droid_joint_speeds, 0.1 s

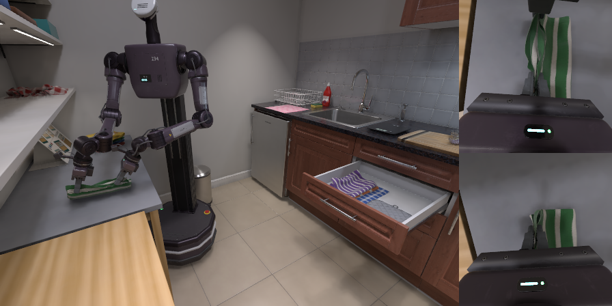R joints 23 4 -31 66 50 -80 36, 566 -208 847, 19 -33 -93, -85 -53 2, 6. L joints 13 10 -37 82 -36 -42 18, 479 -74 846, 31 -53 -79, -85 -53 2, 8. Torso joints 848. Base. Camera 1288 574 1356, -91 -13 -39, -14 99 -2

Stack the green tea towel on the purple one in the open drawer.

[-0.03, -0.01, 0.10, 0.03, -0.04, 0.03, -0.02, 0.96, 0.01, 0.00, -0.02, 0.01, -0.01, -0.06, 0.00, 0.95, 0.000, 0.000, 0.000, 0.00]
